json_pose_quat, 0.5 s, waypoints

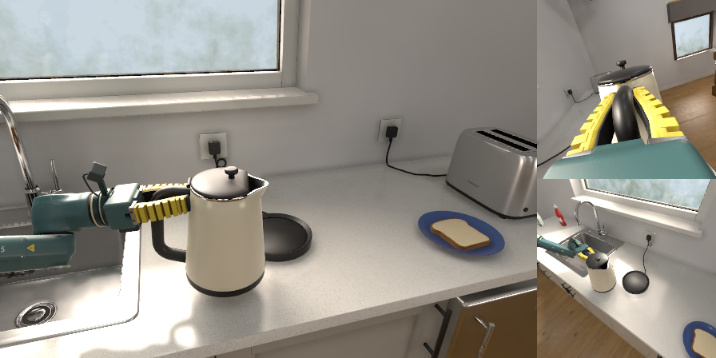R 273 238 1128, 94 33 10, 33 -94 0, 19. Base. Camera 544 -282 1447, -21 87 -44, 97 24 2
{"arm": {"position": [0.273, 0.238, 1.128], "rotation": [0.126, -0.660, -0.111, -0.732], "gripper": 0.019}, "base": [0.000, 0.000, 0.000]}

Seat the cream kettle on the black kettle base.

{"arm": {"position": [0.322, 0.367, 1.127], "rotation": [0.204, -0.639, -0.181, -0.719], "gripper": 0.008}}
